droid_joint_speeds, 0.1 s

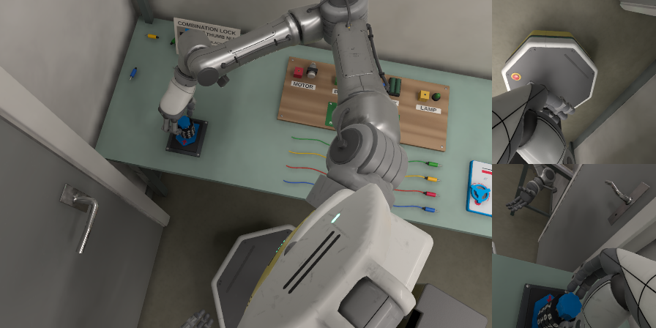R joints 37 67 -52 117 89 -53 -37, 525 -243 900, 1 -1 -100, 12 99 -1, 41, tips 14 23 134, 25 81 135, 7 79 135, -11 44 71. L joints -23 34 -15 89 -95 78 -108, 217 181 728, -13 -99 2, 16 -1 99, 104, tips 9 10 133, 25 -112 135, 6 -113 135, -11 -113 131. Torso joints 795. Base. Camera 162 35 1920, 14 -25 -96, -85 -52 1

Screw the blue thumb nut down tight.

[0.45, -0.41, -0.10, -0.68, 0.78, -1.27, -1.86, 0.59, 0.000, 0.000, 0.000, 0.000, 0.000, 0.000, 0.000, 0.000, 0.000, 0.000, 0.000, 0.000, 0.00, 0.00, 0.00, 0.00, 0.00, 0.00, 0.00, 0.00, 0.000, 0.000, 0.000, 0.000, 0.000, 0.000, 0.000, 0.000, 0.000, 0.000, 0.000, 0.000, 0.001, 0.000, 0.000, 0.00]
